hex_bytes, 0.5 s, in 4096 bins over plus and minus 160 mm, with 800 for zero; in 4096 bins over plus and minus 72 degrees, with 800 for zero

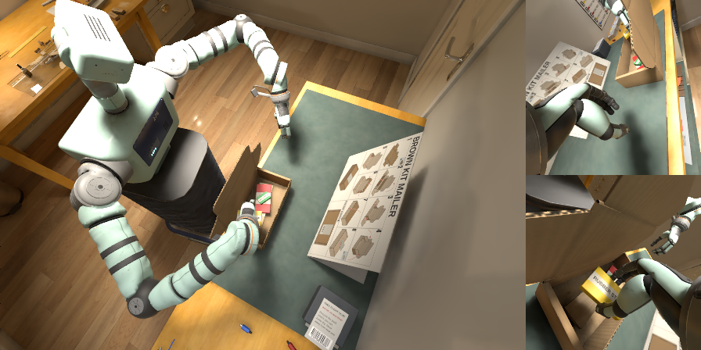R -100 775 208, 0 100 0, 8 0 100, 45, tips 13 12 104, 18 69 105, 3 69 105. L 16 750 520, 0 100 0, -30 0 95, 30, tips 13 -18 105, 18 -61 105, 3 -61 105. Base. Camera 1734, -7 91 42, 100 7 0

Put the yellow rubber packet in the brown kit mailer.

8077E598A7FE8017EFA03800800800800800800800800800800800800800800800A04800800800800800800800800800800800800
